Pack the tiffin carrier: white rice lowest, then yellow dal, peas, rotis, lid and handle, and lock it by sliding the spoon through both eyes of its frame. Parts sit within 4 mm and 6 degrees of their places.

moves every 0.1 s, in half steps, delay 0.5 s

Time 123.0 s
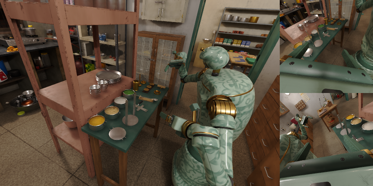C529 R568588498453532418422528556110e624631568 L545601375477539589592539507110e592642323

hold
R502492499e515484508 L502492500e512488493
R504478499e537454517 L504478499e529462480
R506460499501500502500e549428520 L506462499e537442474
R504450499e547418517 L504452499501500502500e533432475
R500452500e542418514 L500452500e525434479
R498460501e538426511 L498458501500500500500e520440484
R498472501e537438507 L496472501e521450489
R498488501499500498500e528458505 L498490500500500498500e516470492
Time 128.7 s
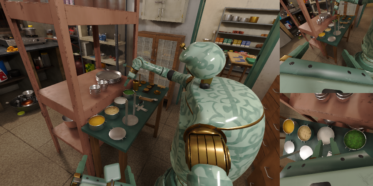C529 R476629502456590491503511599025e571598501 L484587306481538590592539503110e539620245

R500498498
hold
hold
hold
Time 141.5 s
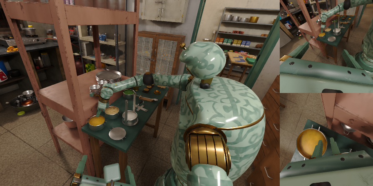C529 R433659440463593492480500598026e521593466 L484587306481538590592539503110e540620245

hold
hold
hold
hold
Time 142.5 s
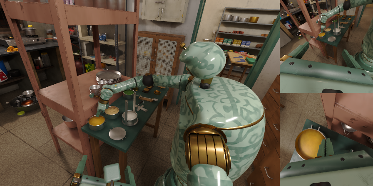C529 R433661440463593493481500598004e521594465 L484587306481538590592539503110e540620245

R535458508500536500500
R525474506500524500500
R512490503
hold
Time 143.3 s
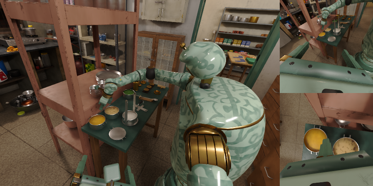C529 R441647442462593504511500599000e524584473 L484587306481538590592539503110e540620245

R484546500500484498500
R485538501498488500500
R492528500500492500500
R496522501
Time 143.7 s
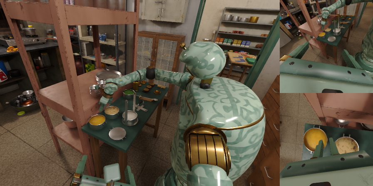C529 R440648442462593504510500599025e524585472 L484587306481538590592539503110e540620245

R496518501
R498512500
R500504500
hold
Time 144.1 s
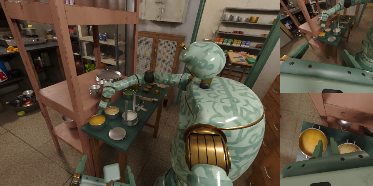C529 R437657442463593500500500600025e523591469 L484587306481538590592539503110e540620245

R500498500500500500475
hold
hold
hold
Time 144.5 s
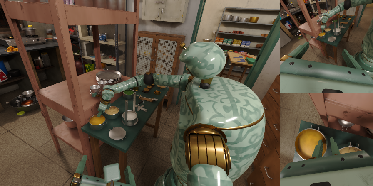C529 R436661442463593500498500600025e522593467 L484587306481538590592539503110e540620245

hold
hold
hold
hold
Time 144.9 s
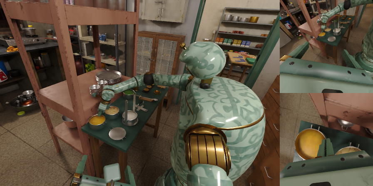C529 R436661442464593500498500600004e522593467 L484587306481538590592539503110e540620245

R502498500
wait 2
R502472500
R506446501498502501500
R516420504498512501500
R529408507498522500500
R539414509498530500500
R545432511498534501500
R549448512500536502500
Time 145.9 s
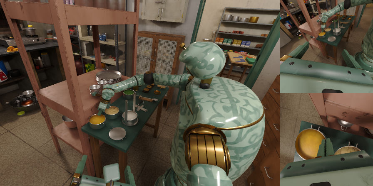C529 R436658442463593500498499600004e522592467 L483587307481538590592539503110e540620245

R549458510498538500500
R548464507498536500500
R546468507498536500500
R546470505498536500500
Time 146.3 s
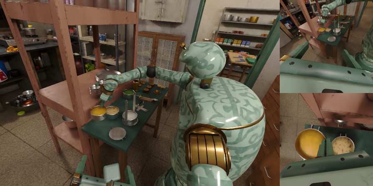C529 R443641444464593506516500599004e525581474 L484587306481538590592539503110e540620245

R546474505498538500500
R546474505498538500500
R547474503500536500500
R545474500500536502500
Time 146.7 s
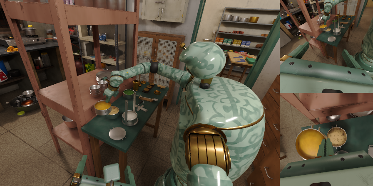C529 R452633446466593515539500592004e530575479 L484587306481538590592539503110e540620245

R543474500498536501500
R541474500498536500500
R541472500498536500500
R541474500500536502500
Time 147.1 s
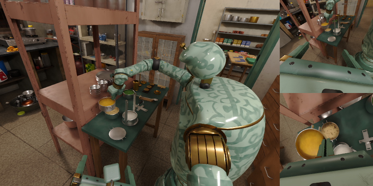C529 R463627448473593524565499576004e532570481 L483587306481538590592539503110e540620245

R539474499500538502500
R538474497498538500500
R536472496498536500500
R536474496500536502500
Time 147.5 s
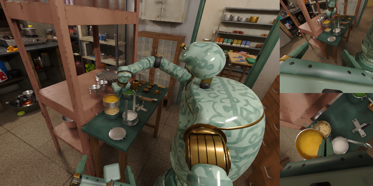C529 R472622448480593531583499556004e534566482 L484587307481538590592539503110e540620245

R533476498500534502500
R527478498500528502500
R519484498500520502500
R509490498500510500500
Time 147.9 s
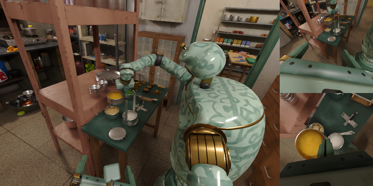C529 R480617448490593535595499531004e535562482 L484587307481538590592539503110e540620245

hold
hold
hold
R524496504499500504500
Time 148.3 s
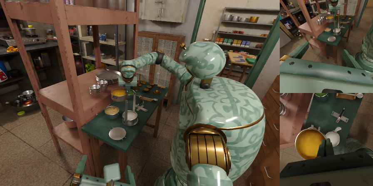C529 R487613448498593536600499508004e536559482 L484587307481538590592539503110e540620245

R545496509501502504500
R558494506
R559496495500502500500
R555498486
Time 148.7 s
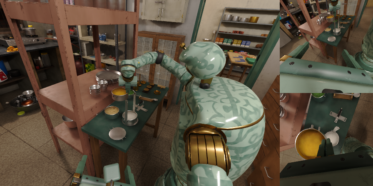C529 R487612448499593536600498505004e536558481 L484587306481538590592539503110e540620245

R547502482
R532512485
R517524490
R505530495
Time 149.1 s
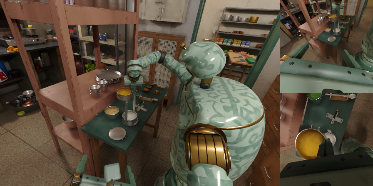C529 R497612449498593537600500504004e541558485 L484587307481538590592539503110e540620245

R502532499
R502546500
R500562500
R498578500
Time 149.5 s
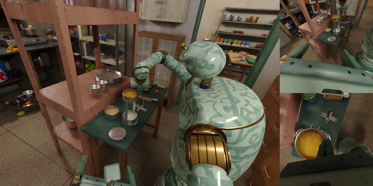C529 R505613446499593537600500504004e543559488 L484587306481538590592539503110e540620245

R498586500
R500580498
R500566498
R500546498
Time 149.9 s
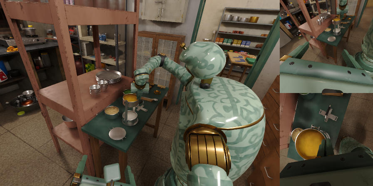C529 R506624445499593537600499504004e542565488 L484587306481538590592539503110e540620245

R502528500
R502518500
R500512500
R500506498
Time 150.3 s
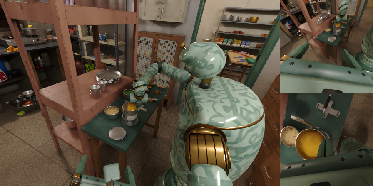C529 R506642445499593537600499504004e539576488 L484587307481538590592539503110e540620245

hold
R500502500
hold
R500504500500500500516
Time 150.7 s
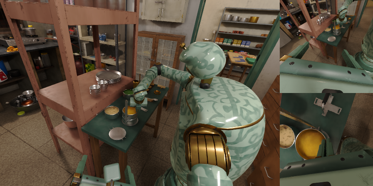C529 R506649445499593536600499504004e539582488 L484587306481538590592539503110e540620245

hold
hold
hold
hold
hold
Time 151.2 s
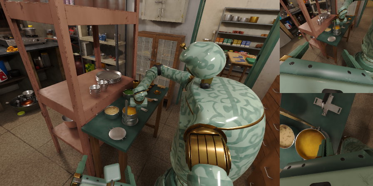C529 R506649445499593536600500504006e539582488 L484587306481538590592539503110e540620245

R502476500
R502448500
R502422500
R502404500500496500500
R501396504500486500500
R499398512500476500500
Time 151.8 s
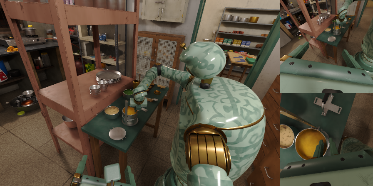C529 R505649445499593537600500504020e539582488 L484587306481538590592539503110e540620245

R498408526500468500500
R495424540500464498505
R491446557502464499500
R489470571502466500500
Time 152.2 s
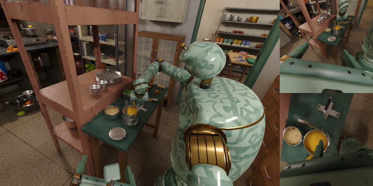C529 R506634445498593536600500505020e540572489 L484587306481538590592539503110e540620245

R486496585500466500500
R486516593500466500500
R486530595502470500500
R486540595502472500500
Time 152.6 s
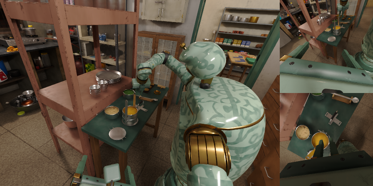C529 R505614451490593535596500528020e550560492 L484587306481538590592539503110e540620245

R484546593502474500500
R484546593502474500500
R484546593502474500500
R486546593502474500500
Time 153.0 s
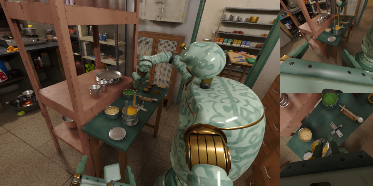C529 R502612468481593530586500552025e566562500 L484587306481538590592539503110e540620245

R487546591502474500500
R485546591502474500500
R485546591500474500500e504510501
R485546591500474500500
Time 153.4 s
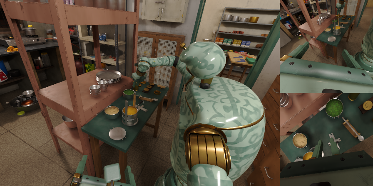C529 R498621489476593526573500568025e577571504 L484587306481538590592539503110e540620245

R485546591501476502500
R485548591501476502500
R485546589500474500500
R485542583500476500500
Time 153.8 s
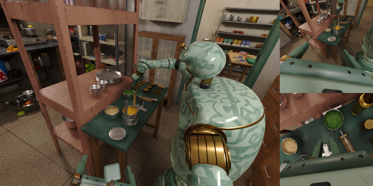C529 R494631509471593521558500581025e582576505 L484587306481538590592539503110e540620245

R487532565502482500500
R489524545502486500500
R495512521
hold
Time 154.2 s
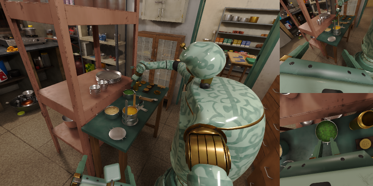C529 R491641529467593515542500591025e579578504 L484587306481538590592539503110e540620245

hold
hold
hold
R498502500
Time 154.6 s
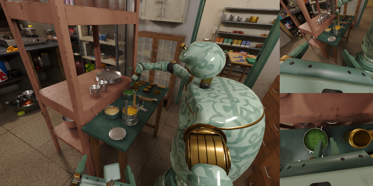C529 R488648544465593510528500596025e569582503 L484587307481538590592539503110e540620245

hold
hold
hold
R499516498
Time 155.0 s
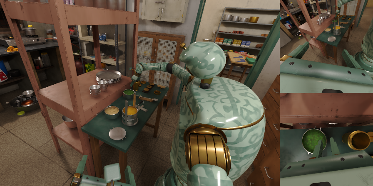C529 R488649545465593510527500596025e568583502 L484587306481538590592539503110e540620245

R497532497500502500500
R496536499
R496532499
R497526497
R496520499
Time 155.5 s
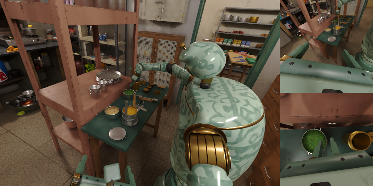C529 R488649545465593510527500596025e568583502 L484587306481538590592539503110e540620245

R498516501
R498514501
R500508500
hold
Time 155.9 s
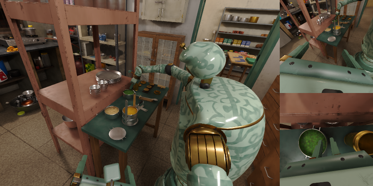C529 R487657544465593510528500596025e566586502 L484587307481538590592539503110e540620245

hold
hold
R500498500500500500475
hold
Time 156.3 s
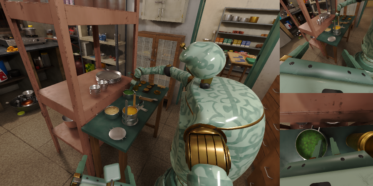C529 R486661544465593510528500596025e564589501 L484587307481538590592539503110e540620245

hold
hold
hold
hold
hold
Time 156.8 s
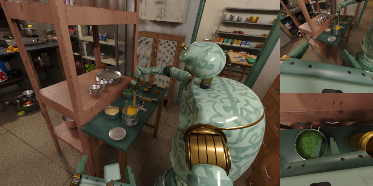C529 R486661544465593510528500596011e564589501 L484587306481538590592539503110e540620245

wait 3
R503476497500506500500
R504452491500512500500
R506440466498520501500
R508440438498528501500
R507446419498534501500
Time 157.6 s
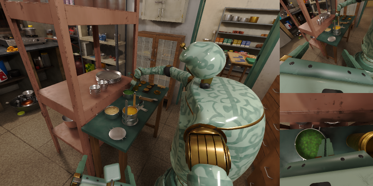C529 R486661544465593511528500596003e564589501 L484587306481538590592539503110e540620245

R505452409498534501500e530466505
R503454402498534501500e516470502
R503454402498534501500
R503456402498534500500
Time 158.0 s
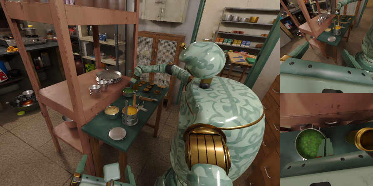C529 R487655543466593513534499594003e568584502 L483587307481538590592539503110e540620245

R503458402498534500500
R501456402498534501500
R499456401498534501500
R499456401498532501500
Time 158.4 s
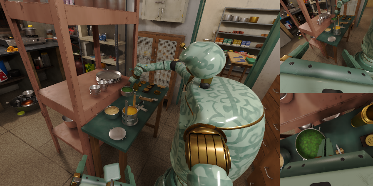C529 R488643522470593522559499581003e575577504 L484587307481538590592539503110e540620245

R497458401498532501500
R497456399498534501500e439464473
R497458399498534500500e432462465
R495458398498532500500e430464459
